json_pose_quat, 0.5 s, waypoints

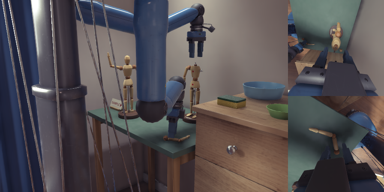R 363 -110 39, -3 7 -100, -92 -39 1, 40. L 689 -45 362, 1 0 -100, 97 -26 1, 51. Base. Camera -583 -714 474, 76 61 -23, 63 -78 -2
{"right": {"position": [0.363, -0.110, 0.039], "rotation": [0.018, -0.832, 0.553, 0.033], "gripper": 0.040}, "left": {"position": [0.689, -0.045, 0.362], "rotation": [0.001, 0.793, 0.609, 0.005], "gripper": 0.051}, "base": [0.000, 0.000, 0.000]}

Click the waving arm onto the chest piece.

{"right": {"position": [0.363, -0.106, 0.017], "rotation": [0.017, -0.830, 0.557, 0.027], "gripper": 0.000}}
